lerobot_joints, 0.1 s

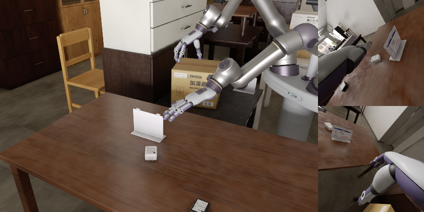R joints -11 31 107 -74 22 68, 615 -177 234, 0 0 -100, 100 3 0, 106, tips 16 -12 136, 28 115 137, 5 116 138, -18 116 134. L joints 4 56 78 -109 18 94, 771 257 123, 17 7 -98, -98 -11 -18, 33, tips 62 -114 82, 33 -159 106, 6 -170 111, -22 -160 106. Camera 1140 1145 679, -23 -86 -46, -96 26 0
{"right_j1.pos": -10.6, "right_j2.pos": 31.0, "right_j3.pos": 107.0, "right_j4.pos": -74.5, "right_j5.pos": 22.2, "right_j6.pos": 68.4, "right_grip.pos": 100, "right_thumb_x.pos": 16.4, "right_thumb_y.pos": -12.1, "right_thumb_z.pos": 135.7, "right_index_x.pos": 28.4, "right_index_y.pos": 114.7, "right_index_z.pos": 137.3, "right_middle_x.pos": 5.5, "right_middle_y.pos": 115.8, "right_middle_z.pos": 137.9, "right_ring_x.pos": -17.6, "right_ring_y.pos": 115.8, "right_ring_z.pos": 133.9, "left_j1.pos": 3.9, "left_j2.pos": 56.3, "left_j3.pos": 78.5, "left_j4.pos": -109.1, "left_j5.pos": 18.0, "left_j6.pos": 94.5, "left_grip.pos": 32, "left_thumb_x.pos": 61.6, "left_thumb_y.pos": -114.4, "left_thumb_z.pos": 81.5, "left_index_x.pos": 33.5, "left_index_y.pos": -158.8, "left_index_z.pos": 105.6, "left_middle_x.pos": 5.5, "left_middle_y.pos": -169.9, "left_middle_z.pos": 110.7, "left_ring_x.pos": -22.2, "left_ring_y.pos": -160.0, "left_ring_z.pos": 105.7}

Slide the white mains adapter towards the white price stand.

{"right_j1.pos": -10.6, "right_j2.pos": 31.0, "right_j3.pos": 107.0, "right_j4.pos": -74.3, "right_j5.pos": 22.1, "right_j6.pos": 68.2, "right_grip.pos": 100, "right_thumb_x.pos": 16.4, "right_thumb_y.pos": -12.1, "right_thumb_z.pos": 135.7, "right_index_x.pos": 28.4, "right_index_y.pos": 114.7, "right_index_z.pos": 137.3, "right_middle_x.pos": 5.5, "right_middle_y.pos": 115.7, "right_middle_z.pos": 137.9, "right_ring_x.pos": -17.6, "right_ring_y.pos": 115.8, "right_ring_z.pos": 133.9, "left_j1.pos": 5.5, "left_j2.pos": 64.1, "left_j3.pos": 69.5, "left_j4.pos": -114.7, "left_j5.pos": 17.7, "left_j6.pos": 99.2, "left_grip.pos": 32, "left_thumb_x.pos": 61.1, "left_thumb_y.pos": -114.3, "left_thumb_z.pos": 81.7, "left_index_x.pos": 33.8, "left_index_y.pos": -158.2, "left_index_z.pos": 105.5, "left_middle_x.pos": 5.5, "left_middle_y.pos": -170.0, "left_middle_z.pos": 110.6, "left_ring_x.pos": -22.4, "left_ring_y.pos": -159.8, "left_ring_z.pos": 106.3}
